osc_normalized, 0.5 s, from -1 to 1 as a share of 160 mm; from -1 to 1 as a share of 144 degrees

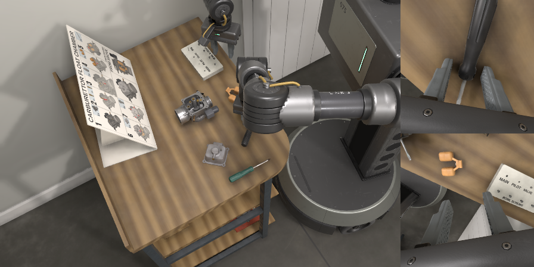R 441 -200 978, 0 0 -100, 79 -61 0, 42. L 407 -20 797, 0 1 -100, 81 -59 -1, 40. Base. Camera 623 654 1989, -3 -50 -86, -96 26 -12

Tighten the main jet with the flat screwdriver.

[0.000, 0.000, 0.000, 0.000, 0.000, 0.000, 0.23, 0.000, -0.001, -0.006, 0.000, 0.000, 0.000, 1.00, 0.000, 0.000, 0.000]
